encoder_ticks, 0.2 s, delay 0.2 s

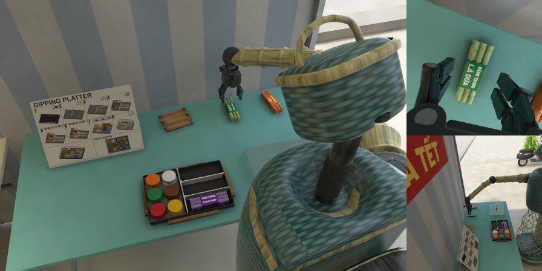R joints 87 29 70 60 99 70 38, 950 -243 886, -1 0 -100, -13 -99 0, 75. Torso joints 771. Base. Camera -215 349 2039, 63 -24 -74, -38 -92 -3
3035,2374,2843,2731,3174,2844,2477,75,771,0,0,2048

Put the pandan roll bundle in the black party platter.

3032,2373,2840,2733,3166,2833,2482,75,771,0,0,2048
